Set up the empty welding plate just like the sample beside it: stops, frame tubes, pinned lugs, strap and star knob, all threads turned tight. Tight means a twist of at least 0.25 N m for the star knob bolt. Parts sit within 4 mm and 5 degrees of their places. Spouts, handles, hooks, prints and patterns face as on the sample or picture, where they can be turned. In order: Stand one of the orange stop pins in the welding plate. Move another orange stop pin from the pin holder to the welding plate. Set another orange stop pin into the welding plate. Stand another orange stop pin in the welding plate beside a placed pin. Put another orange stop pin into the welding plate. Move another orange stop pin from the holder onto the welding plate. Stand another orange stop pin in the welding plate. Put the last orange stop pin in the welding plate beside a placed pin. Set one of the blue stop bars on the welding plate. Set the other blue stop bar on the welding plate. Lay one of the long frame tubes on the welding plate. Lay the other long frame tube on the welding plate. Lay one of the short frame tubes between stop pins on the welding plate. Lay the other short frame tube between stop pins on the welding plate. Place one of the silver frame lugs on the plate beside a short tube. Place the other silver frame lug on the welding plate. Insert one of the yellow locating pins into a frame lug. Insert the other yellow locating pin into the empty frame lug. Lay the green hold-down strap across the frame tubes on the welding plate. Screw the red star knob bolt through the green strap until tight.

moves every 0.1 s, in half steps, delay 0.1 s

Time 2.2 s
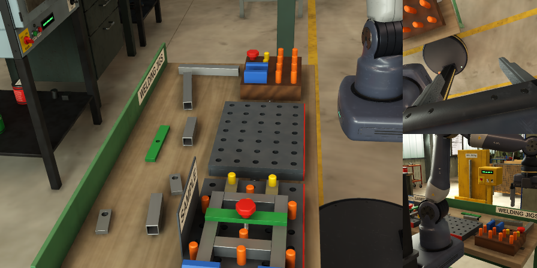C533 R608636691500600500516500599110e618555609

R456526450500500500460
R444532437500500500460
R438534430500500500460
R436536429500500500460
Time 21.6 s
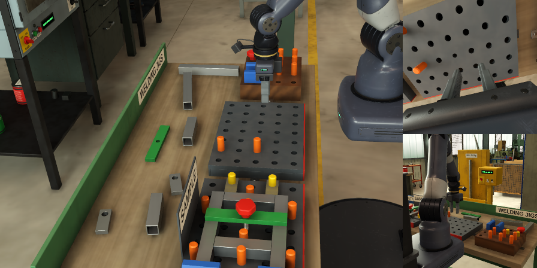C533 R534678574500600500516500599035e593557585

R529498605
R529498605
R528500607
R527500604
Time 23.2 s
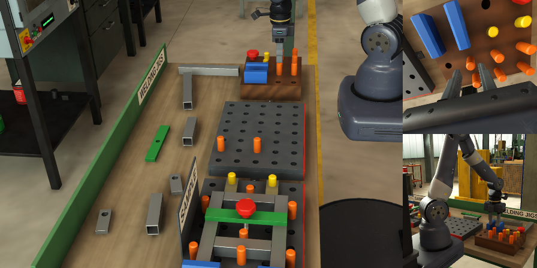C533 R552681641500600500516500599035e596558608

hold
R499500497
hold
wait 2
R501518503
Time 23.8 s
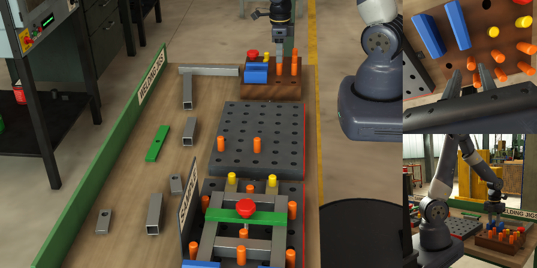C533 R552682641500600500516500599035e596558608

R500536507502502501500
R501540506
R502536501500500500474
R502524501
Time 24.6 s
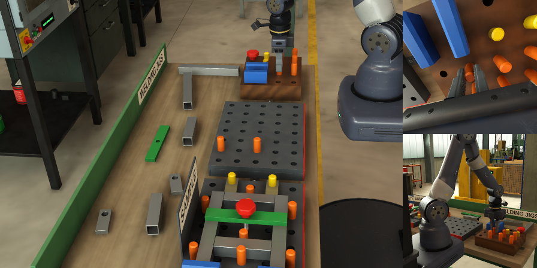C533 R552691642500600501517499599018e589561613

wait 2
R500478500
R501458498
R502454489
R501458477
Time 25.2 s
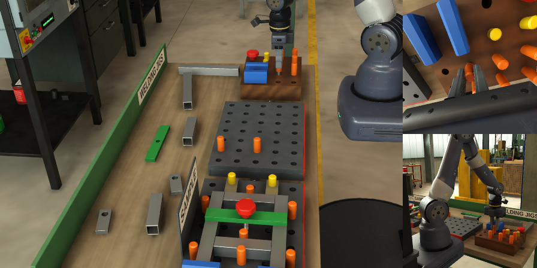C533 R552685642500600501517499599018e594559609

R500470445
R498482415
R498490398
R497496392
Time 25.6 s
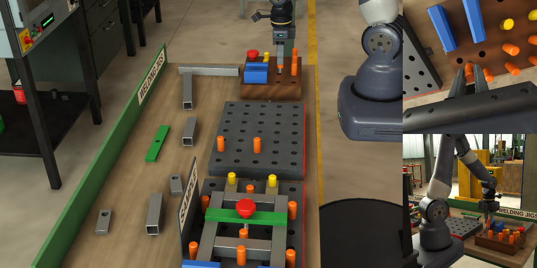C533 R551680628500600501517499599018e600555599

R498498391
R498500391
R498500391
R498500391
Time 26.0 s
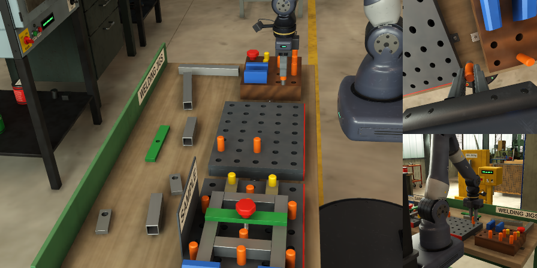C533 R551679606500600501517499599018e603554593

R496500390
R495500391
R495500391
R496500390
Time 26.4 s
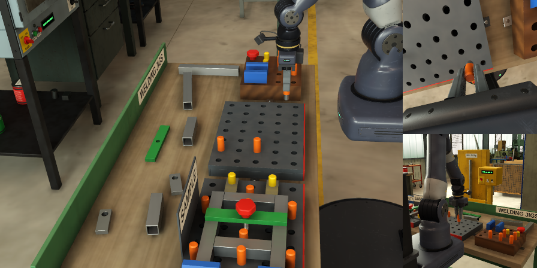C533 R550679582500600501517499599018e603554587

R496500390
R495500391
R496502390
R496508390
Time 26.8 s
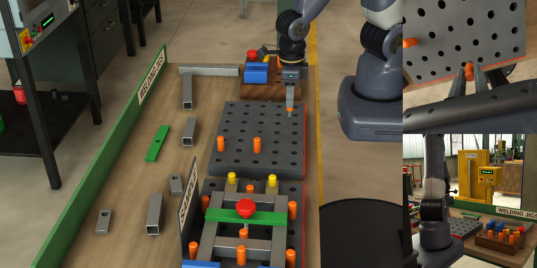C533 R549680555500600501517499599018e598556577

R494520396
R494530403
R496538433
R499538466
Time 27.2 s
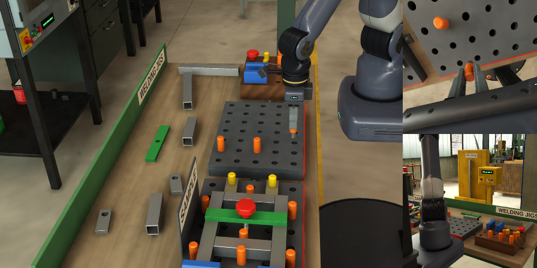C533 R548685533500600501517499599018e590561565

R499524487
hold
hold
hold
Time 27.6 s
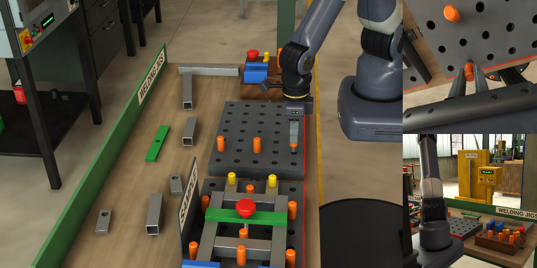C533 R548689530500600500517500599018e588563562

hold
R502508501
R504520501
R504528501
R502530501
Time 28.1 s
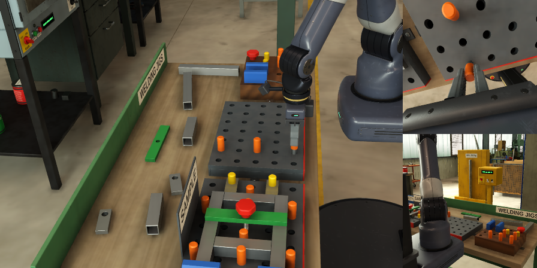C533 R548693530500600500517500599018e586564560

R499520502
hold
hold
R502500501500500500510
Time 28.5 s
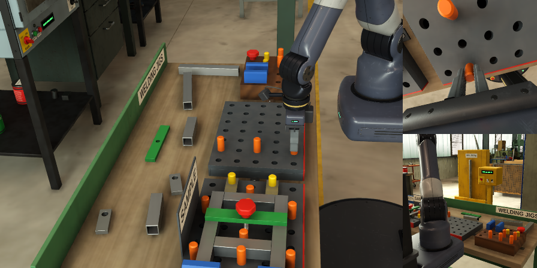C533 R548696530500600500517500599018e584565559

R502500501500500500506
hold
hold
R501496503500500500511
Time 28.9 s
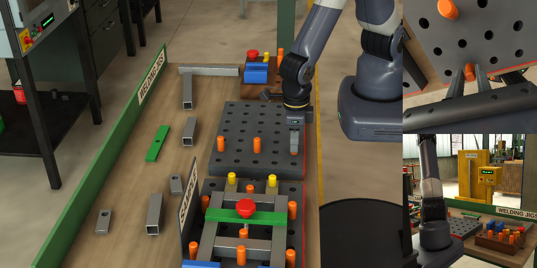C533 R548696530500600500517500599024e584566559

R501478503
R501456503
R502440504
R504434512
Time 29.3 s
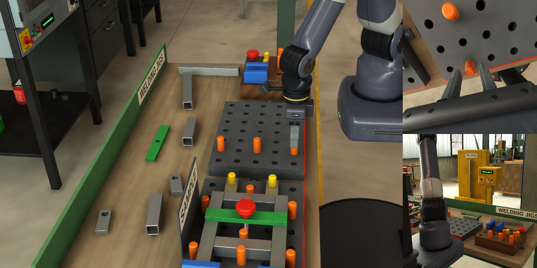C533 R548688530500600500517500599035e589562563

R509446542
R511464574
R514480595
R517488605
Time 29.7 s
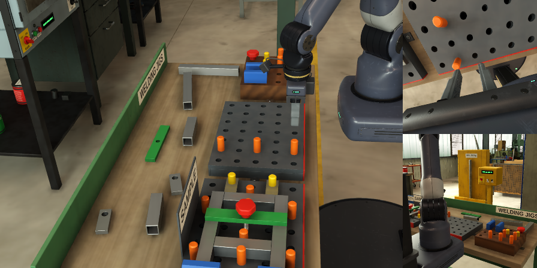C533 R550679544500600500517500599035e598556574

R518494608
R518498608
R516500606
R517500609
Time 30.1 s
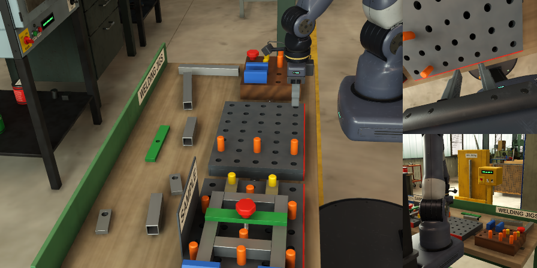C533 R554678567500600500517500599035e606554584

R517500609502500501500
R515500608
R515500608
R515500608
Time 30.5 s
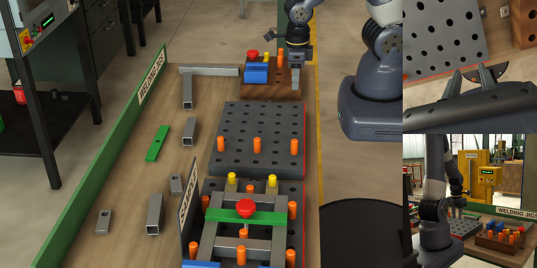C533 R557678591500600500517500599035e611553589

R517500609
R515500608
R514500610
R514502610
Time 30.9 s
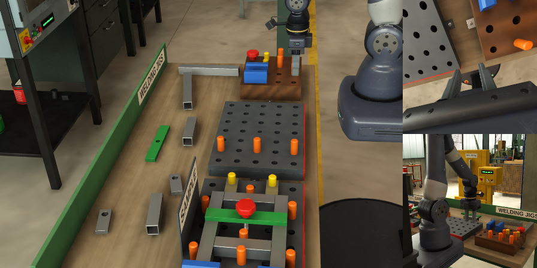C533 R561678615499600500517500599035e610553593

R513506607
R514510603
R510514579
R505518551
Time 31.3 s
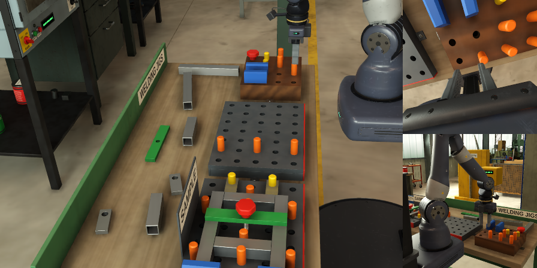C533 R564680636499600500517500599035e605555602

R502512526
R502504508500500500500
hold
hold
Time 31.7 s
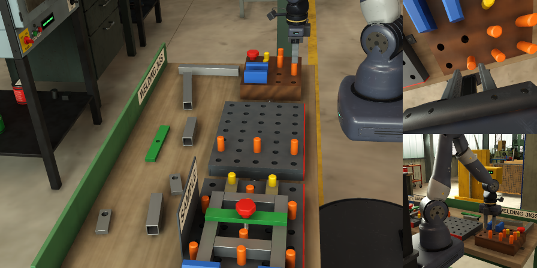C533 R565682639500600500517500599035e603555604

R497516505
R497534508
R498540506
R499536502501500498474
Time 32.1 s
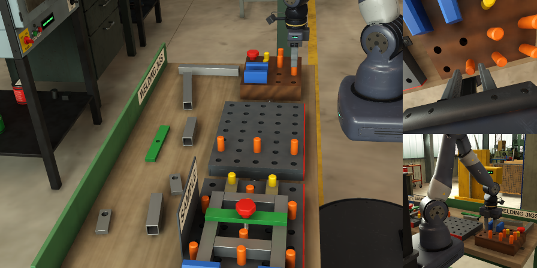C533 R564688640500600500517500599035e599557609

R499524502
R500510500
hold
hold
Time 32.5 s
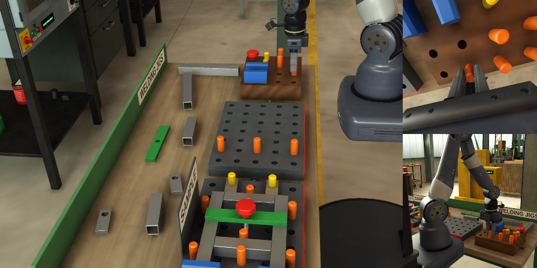C533 R564691640500600501517499599018e596559611

hold
R502482501
R501464498
R499456494
R494458487
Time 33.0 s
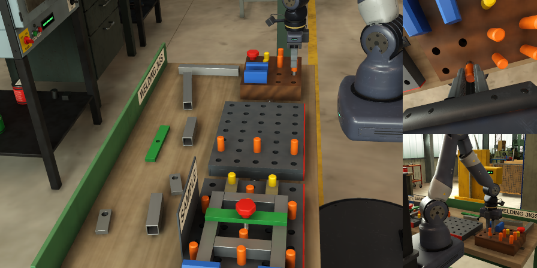C533 R564685639500600501517499599018e601556607

R485468461
R474480435
R467488416
R462494408
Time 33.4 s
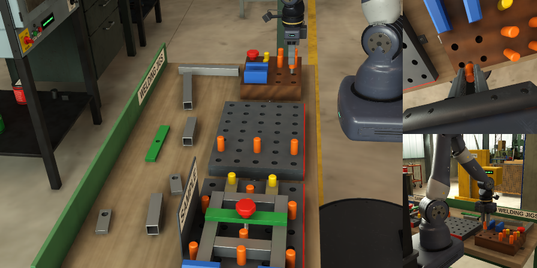C533 R558680627501600501517499599018e604554599

R462498405
R462498408
R462500408
R462500405
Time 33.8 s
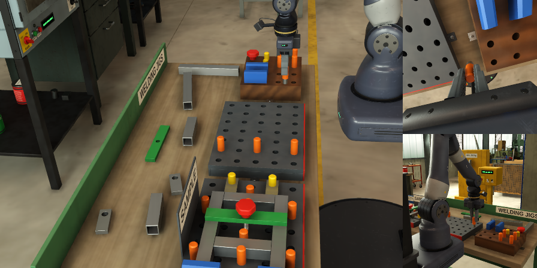C533 R551679609501600501517499599018e603554594

R462500405
R461500407
R459500406
R459500406
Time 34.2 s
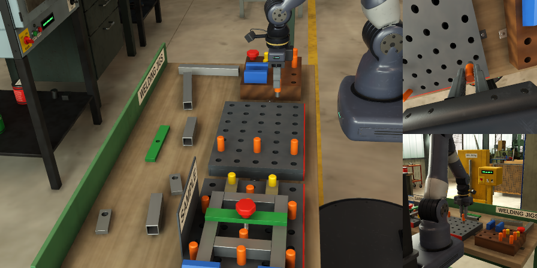C533 R542679588501600501517499599018e598555589

R461500407
R461502407
R459506406
R461510407
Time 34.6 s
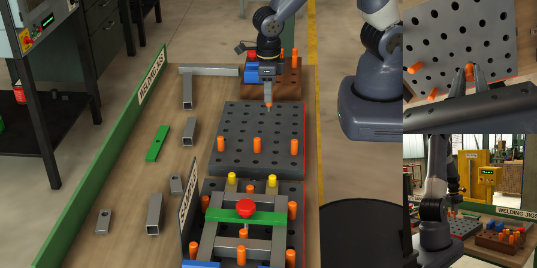C533 R534680567501600501517499599018e590558582

R463520411
R467530423
R478536447
R489534473
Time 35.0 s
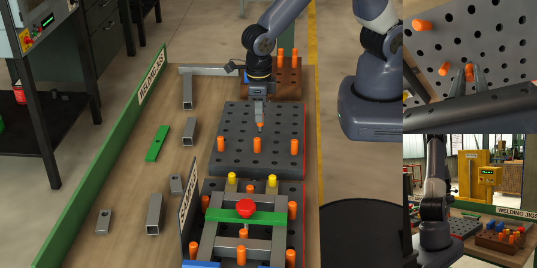C533 R525686548501600501517499599018e578565570

R496520492
hold
hold
hold
hold
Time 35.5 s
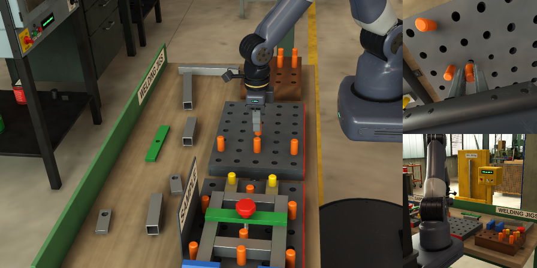C533 R525689546500600500517500599018e576566569

hold
R502498504
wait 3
R503508502
R503520502
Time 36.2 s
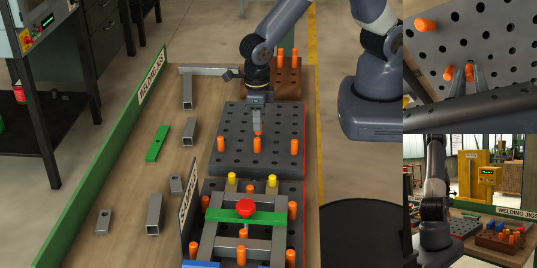C533 R525689547500600500517500599018e576567569

R503530502
R502530501
R502520501
hold
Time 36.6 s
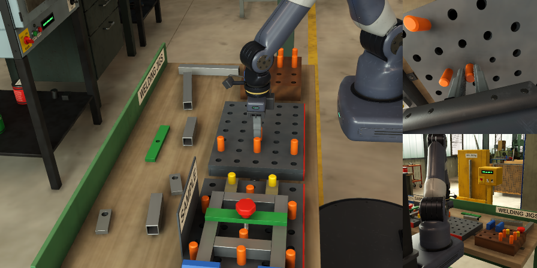C533 R525696547501600500517500599018e572569568

hold
R501502503501500498510
R501502503501500498506
hold
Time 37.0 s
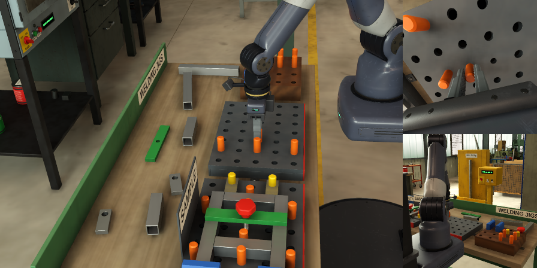C533 R525696547501600501517499599027e572570567

hold
R502484501499500502511
R502464501
R502446504
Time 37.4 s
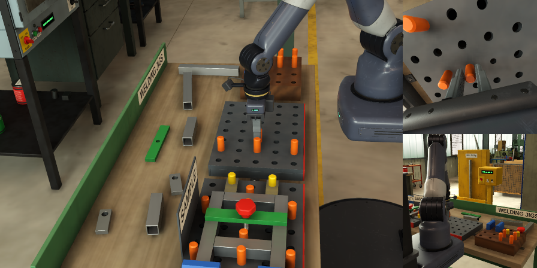C533 R525694547501600500517499599031e574568568

R503434507
R508438527
R519456563
R527474590
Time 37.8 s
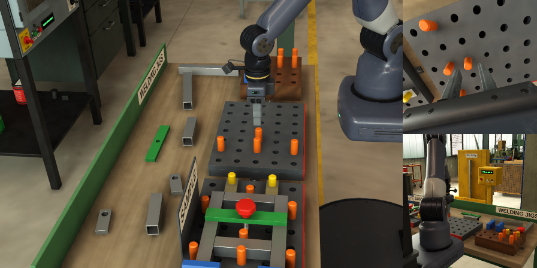C533 R526681551500600500517500599035e583561575

R529484601
R529492605
R528496607
R529500608
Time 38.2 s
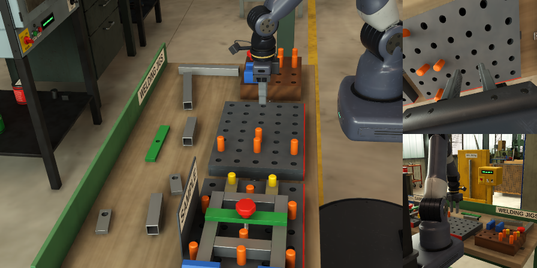C533 R532678573500600500517500599035e591557585

R529500605
R529500605
R529500608
R528500607
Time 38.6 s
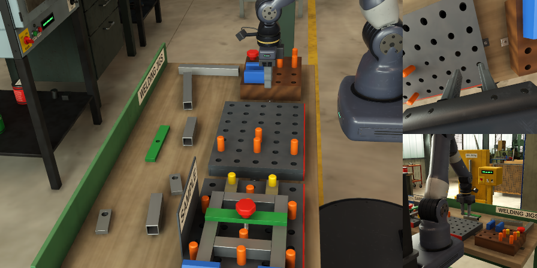C533 R538678594500600500517500599035e595556590

R529500608
R528500607
R527500609
R527500609
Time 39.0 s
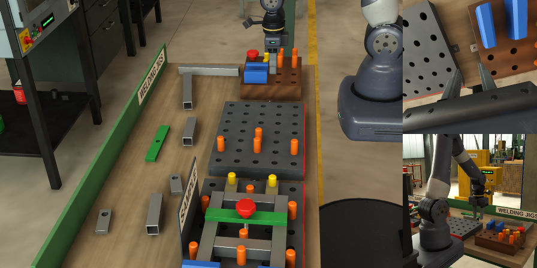C533 R545678620500600500517500599035e597556600

R528500607
R527504609502500501500
R528508607
R523512592
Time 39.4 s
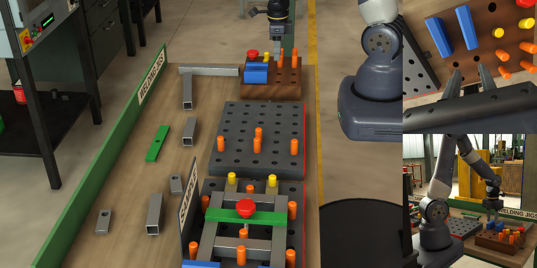C533 R550678641500600500517500599035e597557606

R515518565
R509516537
R505506515
hold
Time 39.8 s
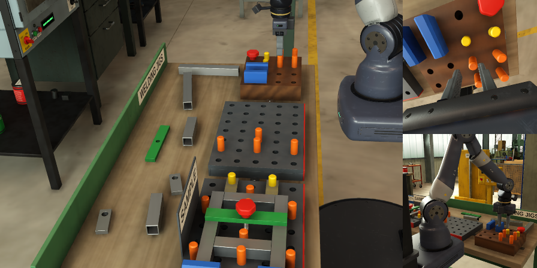C533 R554682656500600500517500599035e595560615

hold
R498500499
hold
R498500499
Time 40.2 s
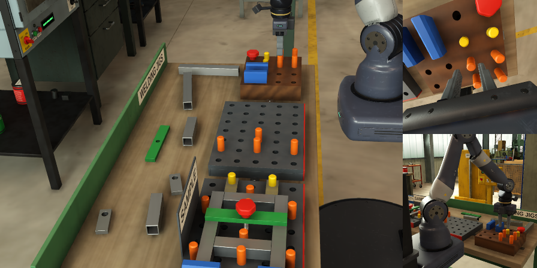C533 R554682656500600501517500599035e595560615

R498500499
hold
R501500498
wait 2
R502516504
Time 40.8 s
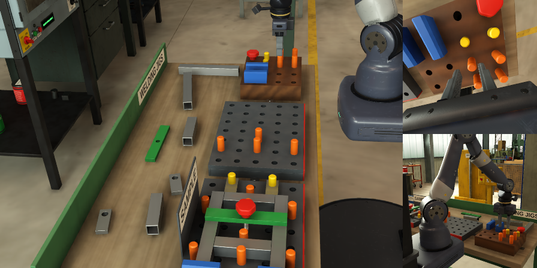C533 R554682656500600501517499599035e595560615

R504534505
R504540505497498501500
R502536501499498502474
R500524500500500500500
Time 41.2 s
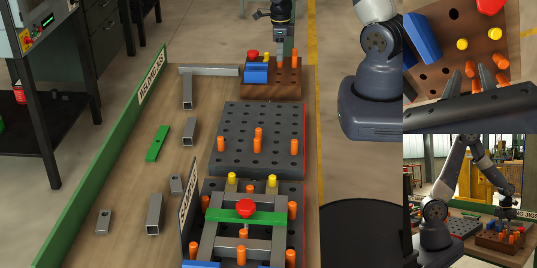C533 R554690657499600500516500599033e591563620

R501510498
hold
hold
hold
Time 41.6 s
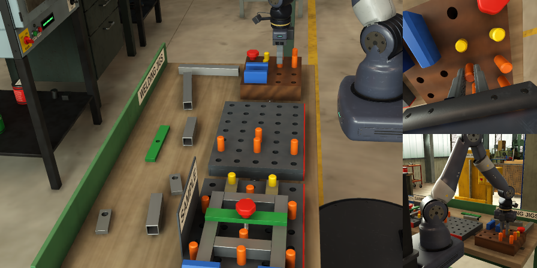C533 R554691657500600500516500599018e590564620

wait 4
R503500499
hold
R503500499
hold
hold
R503480499
R501458498
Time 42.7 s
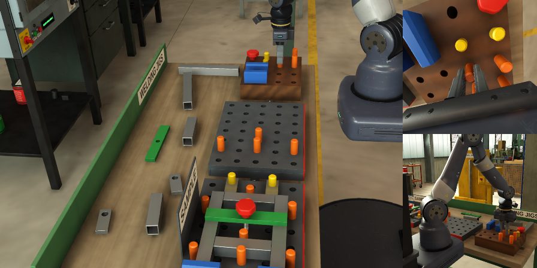C533 R555691657500600500516500599018e590564620

R497434491
R489416476
R476422456
R462438437
